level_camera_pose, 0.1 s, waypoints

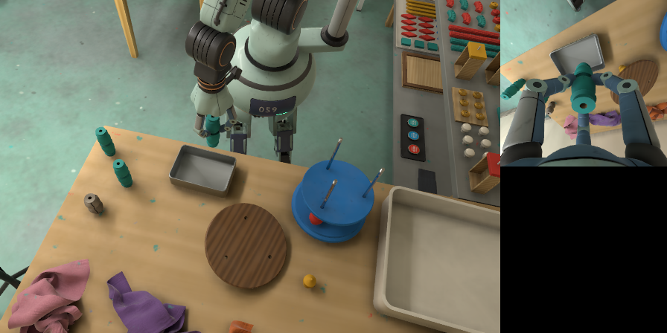R -49 736 564, -1 100 0, 41 1 -91, 26, tips 0 -21 146, 18 10 146, -18 10 146. Base. Camera 962, 5 85 52, 100 -6 0
R488684391499600500541501409026t500500500i500500500m500500500 B500500500

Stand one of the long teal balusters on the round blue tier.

R513671382499600501570501429012t500509496i487493494m513493493 B499500500
